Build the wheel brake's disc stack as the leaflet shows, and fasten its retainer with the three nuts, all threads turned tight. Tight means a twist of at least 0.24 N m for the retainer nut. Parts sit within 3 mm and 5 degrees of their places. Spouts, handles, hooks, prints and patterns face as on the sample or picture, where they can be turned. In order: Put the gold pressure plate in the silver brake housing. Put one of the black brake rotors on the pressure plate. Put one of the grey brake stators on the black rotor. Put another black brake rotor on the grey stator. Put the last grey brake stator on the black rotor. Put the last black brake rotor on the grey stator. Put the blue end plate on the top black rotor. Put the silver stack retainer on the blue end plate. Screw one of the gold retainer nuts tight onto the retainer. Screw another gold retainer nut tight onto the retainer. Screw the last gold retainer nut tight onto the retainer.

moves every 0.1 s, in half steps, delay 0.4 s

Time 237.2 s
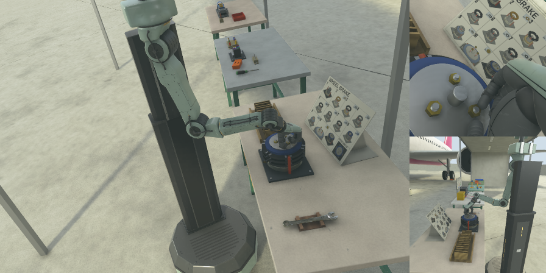C534 R561756579500600500583500556009t522536629i523576630m508552589r487549579e456708581

hold
hold
R506500495
R514502490
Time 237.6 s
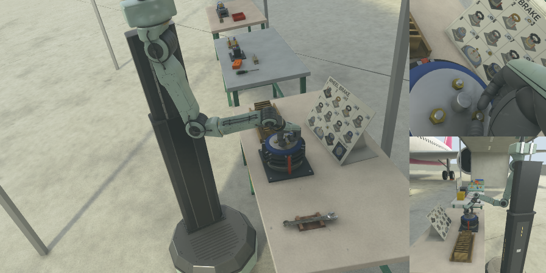C534 R561755581500600500583500556009t522536628i523576630m508552589r487549579e456708581

R519502491
R518500498
R498498520
R473500538t500501500
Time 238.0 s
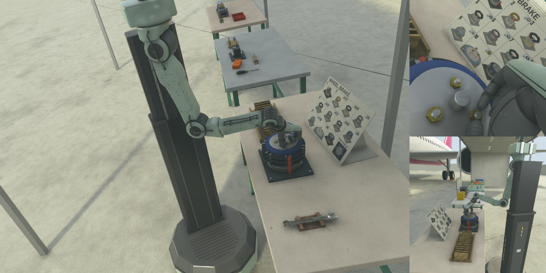C534 R562756580500600500583500556009t522536628i523576630m508552589r487549579e457708581

R460500526
R466500500t504503499
R495502469
R524502456
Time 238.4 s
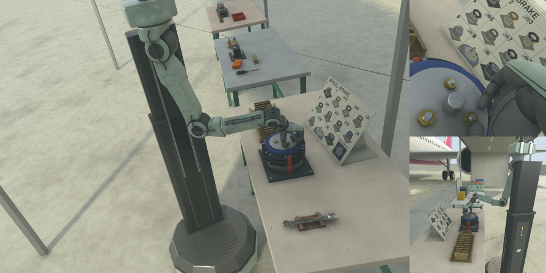C534 R562756582500600500583500556011t519534629i523576630m508552589r487549579e456708581

R537502472
R533502506t499499500
R505498535
R476498544
